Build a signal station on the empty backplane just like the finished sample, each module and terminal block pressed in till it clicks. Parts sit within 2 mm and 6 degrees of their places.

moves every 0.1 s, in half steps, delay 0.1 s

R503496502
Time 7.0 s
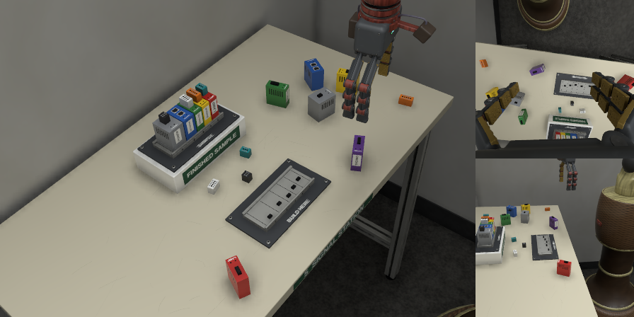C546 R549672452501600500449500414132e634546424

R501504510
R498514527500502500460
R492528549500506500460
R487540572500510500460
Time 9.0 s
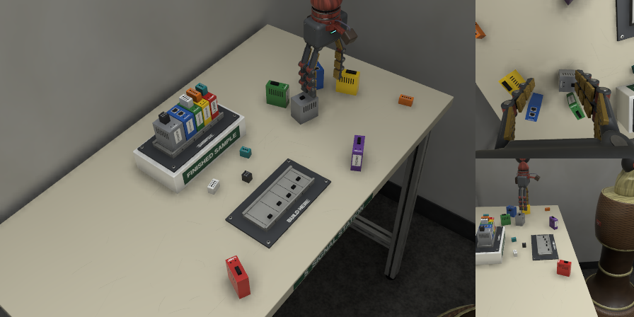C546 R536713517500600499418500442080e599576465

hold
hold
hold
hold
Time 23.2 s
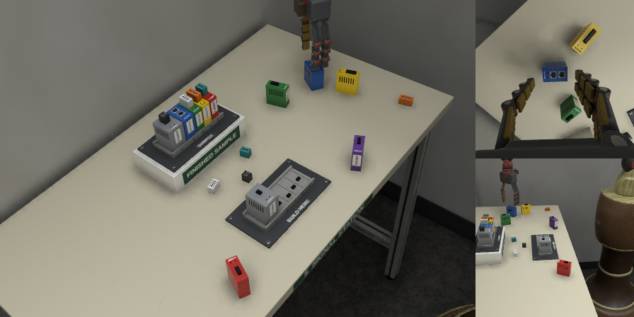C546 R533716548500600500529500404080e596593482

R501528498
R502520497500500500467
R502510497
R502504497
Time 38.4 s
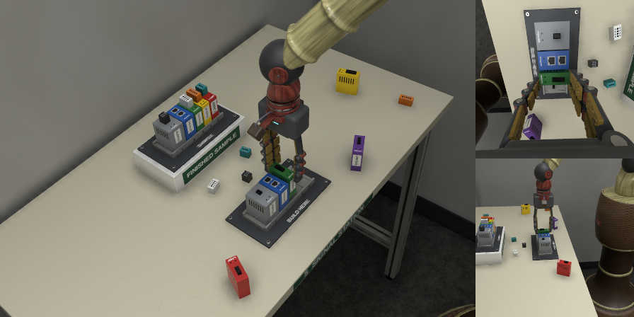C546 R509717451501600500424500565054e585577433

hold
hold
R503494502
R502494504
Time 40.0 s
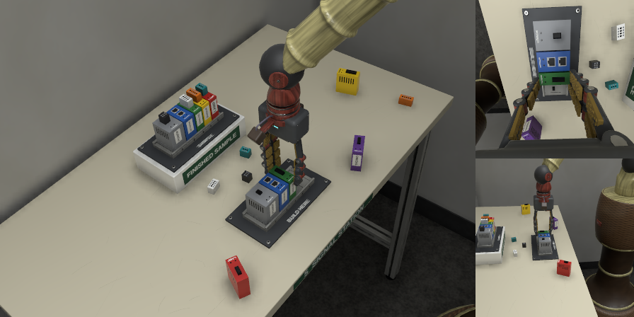C546 R509720451501600500424500565054e584579433

hold
R502504501
R502510501
R502514501
R504520500
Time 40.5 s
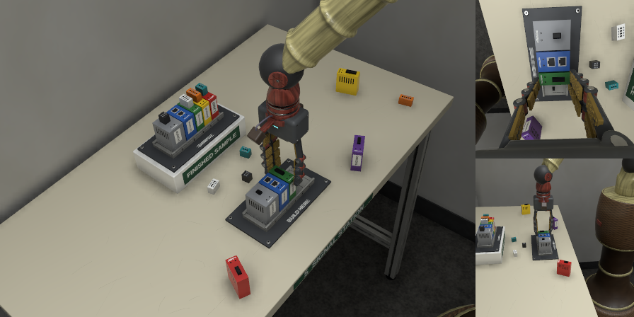C546 R509720451501600500424501565054e583579433

hold
hold
R503518502
hold
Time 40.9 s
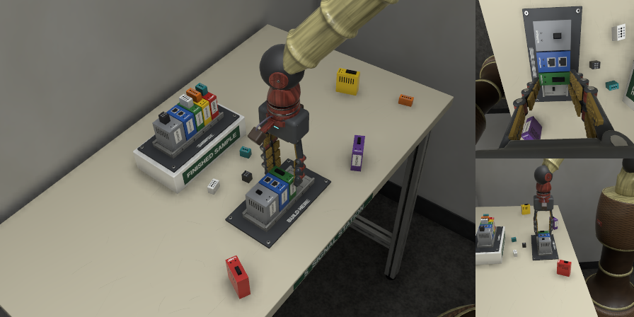C546 R509721451501600500424501565054e583580433

hold
R503510502
R502504501
R502498501
R503494502
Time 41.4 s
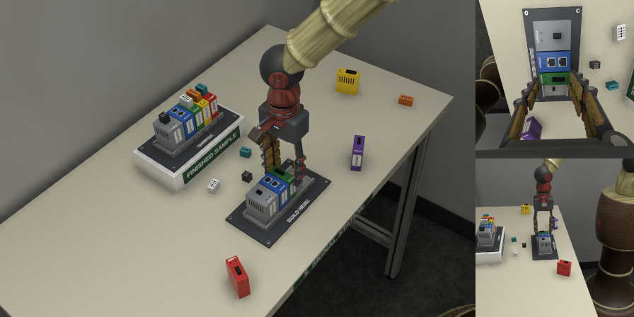C546 R509721451501600500424501565054e583580433

R503492502
hold
hold
R502496501
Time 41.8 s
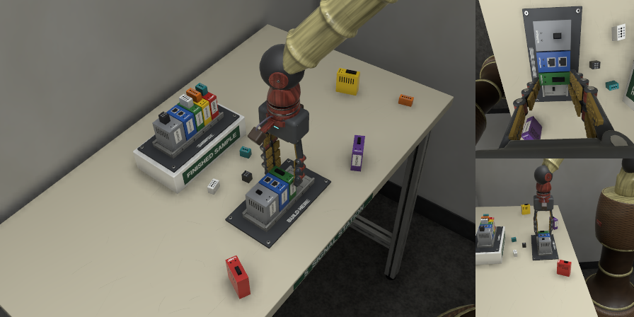C546 R509720451501600500424500565054e584579433

R502498501500500500514
R502500501
hold
Re486500501
hold
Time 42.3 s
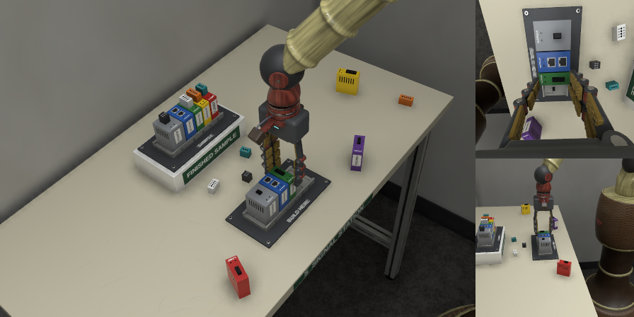C546 R509720451501600500424501565054e584579433

hold
hold
hold
hold
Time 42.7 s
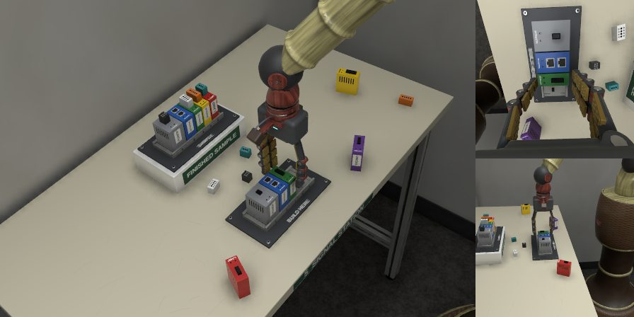C546 R508721451501600500424501565069e583579433

R504496500
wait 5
R504496500
hold
hold
hold
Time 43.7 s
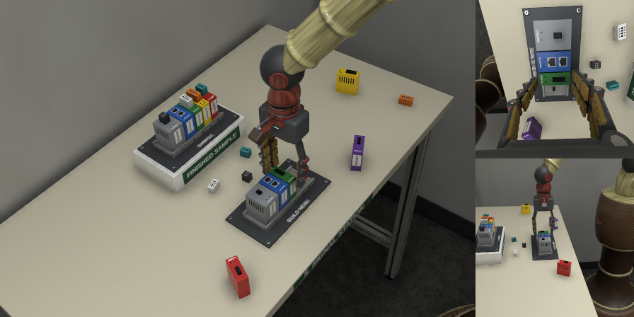C546 R509721451501600500424501565069e583578433

R502478501
R505460503
R512450519
R524456538500498500511
R536466568500494500500
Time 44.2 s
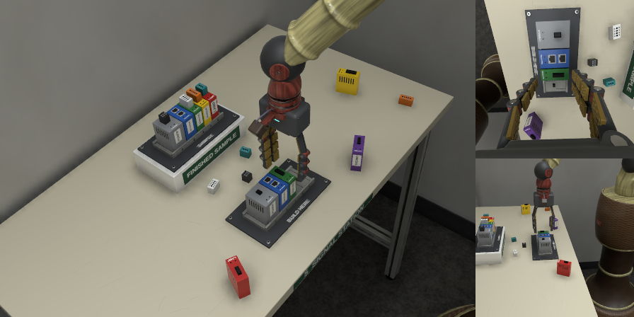C546 R510715452501600500424500565069e586575433

R548478590500492500500
R555488603500490500500
R555492603500490500500
R556496601501488498500
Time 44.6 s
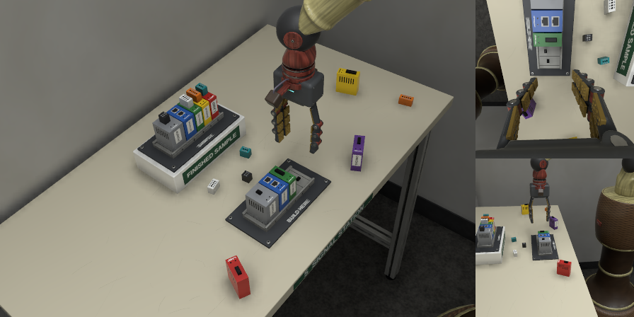C546 R518710469500600500421500561069e593571441

R556500601501488498500
R556500601503488499500
R555502603502490501500
R556502601503490499500
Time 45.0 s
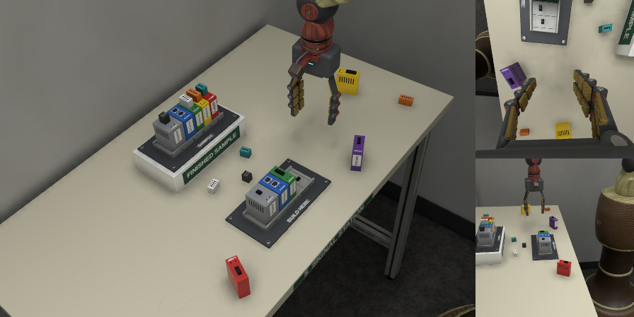C546 R529711489500600499416500554078e598571450

R555504603501488498500
R555502603501488498500
R556502601502488501500
R553500598502490501500
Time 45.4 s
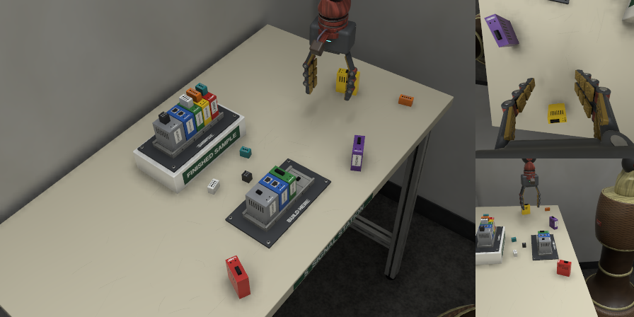C546 R540712510500600499412501547080e602573461

R552502592503490499500
R544500582
R535500566503496499500
R524498545
